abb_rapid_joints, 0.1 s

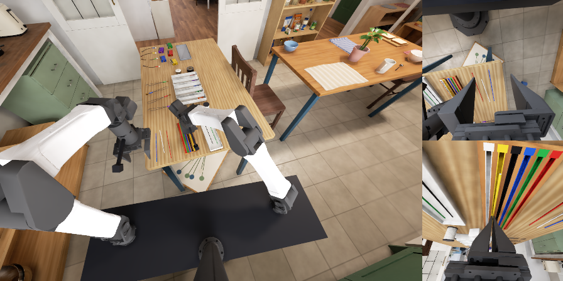R joints 40 51 67 34 105 27, 500 31 33, 52 8 -85, -15 99 1, 2. L joints 13 6 101 72 92 14, 312 236 162, 2 2 -100, -3 100 2, 75. Camera 22 -12 692, 52 -9 -85, -17 -99 0
T_ROB_R: MoveAbsJ [39.6,50.8,66.7,34.4,105.3,27.4], vmax, fine, tool0;
T_ROB_R: g_MoveTo 1.6;
T_ROB_L: MoveAbsJ [12.9,5.9,101.4,71.7,91.5,14.4], vmax, fine, tool0;
T_ROB_L: g_MoveTo 75.0;

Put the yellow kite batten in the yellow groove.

T_ROB_R: MoveAbsJ [39.6,51.2,66.7,34.4,105.3,27.4], vmax, fine, tool0;
T_ROB_R: g_MoveTo 0.0;
